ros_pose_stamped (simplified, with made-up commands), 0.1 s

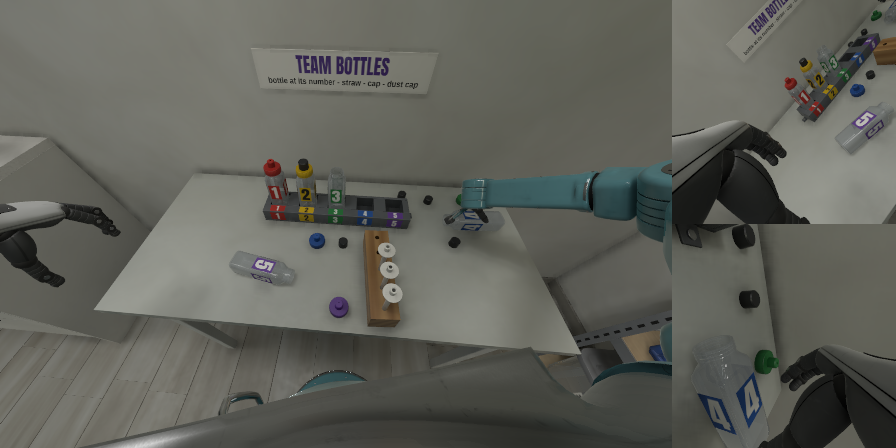R 520 -543 97, -14 -65 -75, 98 -20 -1, 81, tips 15 -2 124, 21 95 126, 4 94 125. L 397 373 293, 0 0 -100, -90 43 0, 85, tips 15 3 124, 21 -97 125, 4 -97 125. Base. Camera 127 -14 621, 61 -11 -78, -18 -98 0
right_pose: {position: {x: 0.5201, y: -0.5431, z: 0.0966}, orientation: {x: 0.723, y: 0.593, z: -0.278, w: 0.222}}
right_gripper: {position: 0.0812}
right_thumb: {thumb_x: 0.0146, thumb_y: -0.0016, thumb_z: 0.1244}
right_index: {index_x: 0.0213, index_y: 0.0949, index_z: 0.1257}
right_middle: {middle_x: 0.0041, middle_y: 0.0944, middle_z: 0.1255}
left_pose: {position: {x: 0.3971, y: 0.3729, z: 0.2927}, orientation: {x: 0.534, y: -0.846, z: 0.001, w: 0.000}}
left_gripper: {position: 0.0847}
left_thumb: {thumb_x: 0.0152, thumb_y: 0.0031, thumb_z: 0.1244}
left_index: {index_x: 0.0210, index_y: -0.0967, index_z: 0.1255}
left_middle: {middle_x: 0.0042, middle_y: -0.0965, middle_z: 0.1252}
base: {forward: 0.0000, left: 0.0000, turn_left: 0.000}

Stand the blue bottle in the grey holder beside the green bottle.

right_pose: {position: {x: 0.5223, y: -0.5490, z: 0.0837}, orientation: {x: 0.723, y: 0.591, z: -0.277, w: 0.225}}
right_gripper: {position: 0.0813}
right_thumb: {thumb_x: 0.0147, thumb_y: -0.0015, thumb_z: 0.1244}
right_index: {index_x: 0.0213, index_y: 0.0951, index_z: 0.1257}
right_middle: {middle_x: 0.0038, middle_y: 0.0949, middle_z: 0.1255}
left_pose: {position: {x: 0.3972, y: 0.3730, z: 0.2928}, orientation: {x: 0.534, y: -0.846, z: 0.002, w: 0.000}}
left_gripper: {position: 0.0845}
left_thumb: {thumb_x: 0.0155, thumb_y: 0.0028, thumb_z: 0.1248}
left_index: {index_x: 0.0210, index_y: -0.0968, index_z: 0.1255}
left_middle: {middle_x: 0.0042, middle_y: -0.0971, middle_z: 0.1252}
base: {forward: 0.0003, left: 0.0002, turn_left: 0.000}
